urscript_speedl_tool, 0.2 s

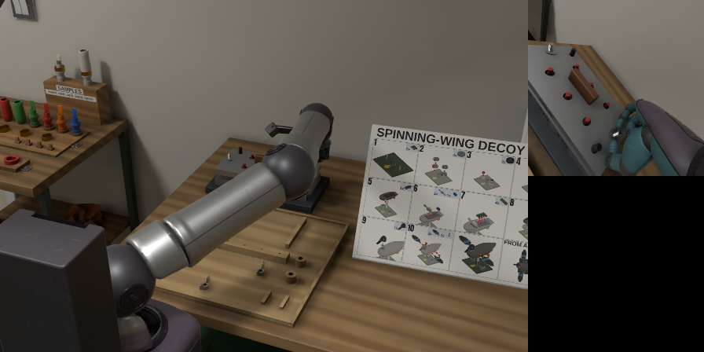R 101 878 1551, 2 100 1, 4 -2 100, 12, tips 17 27 107, 18 64 108, 6 45 65, -10 43 57, -22 41 52. Base. Camera 943, -1 49 87, 100 1 0

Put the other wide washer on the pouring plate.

speedl(in_tool([0.017, -0.053, -0.095, 0.02, 0.00, 0.26]), a=5)
rq_move(199)
set_thumb([-0.003, -0.015, -0.003])
set_index([-0.002, 0.024, 0.000])
set_middle([0.000, -0.003, 0.025])
set_ring([0.001, 0.003, 0.007])
set_little([-0.003, -0.001, 0.009])
set_base([0.000, 0.000, 0.00])
